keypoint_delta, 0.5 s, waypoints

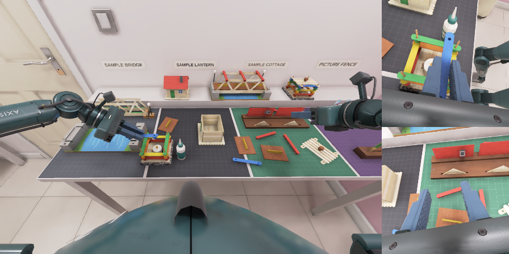R 373 304 354, -15 64 75, 98 0 20, 44. L -181 371 319, 77 64 3, 3 1 -100, 13. Base. Head 0 46. Camera 513, 0 72 69, 100 0 0

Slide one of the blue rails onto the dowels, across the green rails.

R500500500 L514503499500499504501499494
